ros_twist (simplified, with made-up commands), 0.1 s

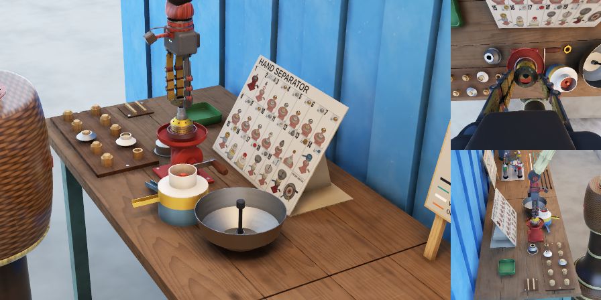R 573 99 223, -1 -1 -100, 5 -100 1, 57. Camera -122 -1538 956, 40 80 -45, 90 -44 1

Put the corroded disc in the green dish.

twist: {linear: {x: 0.062, y: 0.101, z: 0.022}, angular: {x: 0.03, y: -0.03, z: 0.00}}
gripper: {position: 0.048}
